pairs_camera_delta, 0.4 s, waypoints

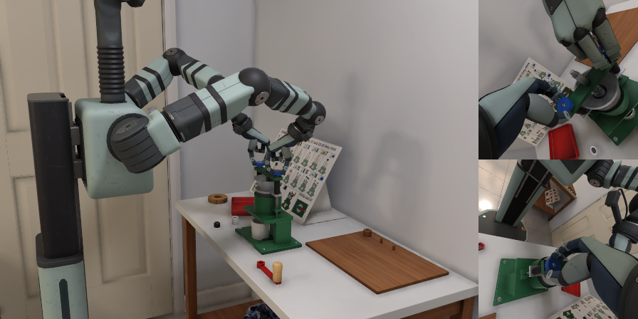R 115 34 1391, -1 97 24, -96 -8 28, 23, tips 13 22 104, 20 57 105, 6 58 105, -8 34 52. L 65 7 1496, 0 97 24, -95 7 -30, 22, tips 12 -22 104, 20 -57 105, 5 -55 105, -9 -34 53. Base. Camera 609, 0 -97 -24

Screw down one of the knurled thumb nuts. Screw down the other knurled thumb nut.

R: position x=-1 y=-1 z=+1 rotation rx=-0.7 ry=+48.2 rz=+11.6 grip=-15 thumb thumb_x=+1 thumb_y=+12 thumb_z=-3 index index_x=-1 index_y=-4 index_z=-1 middle middle_x=-1 middle_y=-6 middle_z=-1 ring ring_x=+0 ring_y=+0 ring_z=-3 | L: position x=+1 y=+0 z=-1 rotation rx=+0.0 ry=+47.1 rz=+11.7 grip=-15 thumb thumb_x=+2 thumb_y=-14 thumb_z=-4 index index_x=-1 index_y=+7 index_z=-2 middle middle_x=+0 middle_y=+5 middle_z=-2 ring ring_x=+0 ring_y=+0 ring_z=-3 | base forward=-1 left=-1 turn_left=+0.0
